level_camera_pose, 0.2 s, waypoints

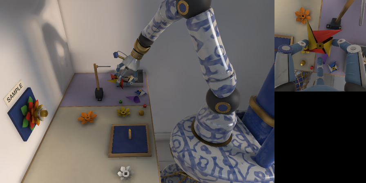R -81 509 784, -50 86 -9, 30 27 92, 68, tips 0 -43 147, 38 21 146, -34 20 146. Base. Camera 660, 0 59 80, 100 0 0
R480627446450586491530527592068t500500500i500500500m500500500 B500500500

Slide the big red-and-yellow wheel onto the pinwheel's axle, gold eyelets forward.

R489629458440580496535531588054t500503500i497496499
